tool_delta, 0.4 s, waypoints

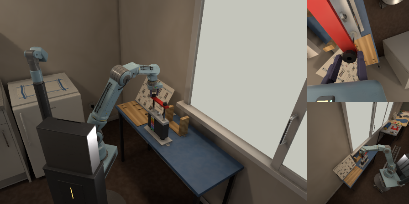R 12 776 1432, -1 100 -1, -93 -1 -38, 40. Base. Camera 1108, 2 50 86, 100 -3 0

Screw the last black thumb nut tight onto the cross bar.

R514494500500500406500 B500500500
